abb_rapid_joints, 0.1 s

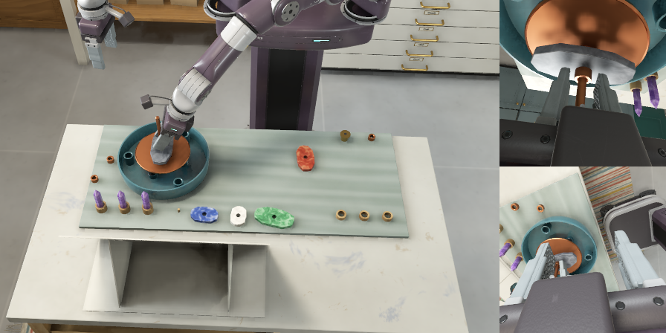R joints 53 10 22 99 -1 49 48, 266 -487 1030, 0 0 -100, -98 18 0, 73. L joints -51 74 2 49 30 36 120, 398 -349 856, 1 -46 -89, 100 1 1, 31. Torso joints 706. Base. Camera 1348 -105 1972, -62 -1 -79, -3 100 2
T_ROB_R: MoveAbsJ [53.0,10.3,22.0,98.9,-1.2,49.2,48.1], vmax, fine, tool0;
T_ROB_R: g_MoveTo 73.3;
T_ROB_L: MoveAbsJ [-51.1,74.0,2.2,49.5,29.8,36.0,120.1], vmax, fine, tool0;
T_ROB_L: g_MoveTo 30.7;
Set_torso [706.5];
Set_base [0.0,0.0,0.0];

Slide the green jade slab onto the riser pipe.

T_ROB_R: MoveAbsJ [52.3,9.5,21.6,99.0,-1.2,50.2,48.8], vmax, fine, tool0;
T_ROB_L: MoveAbsJ [-50.9,72.2,2.7,51.0,30.1,35.8,119.7], vmax, fine, tool0;
Set_base [-0.1,-0.1,0.0];
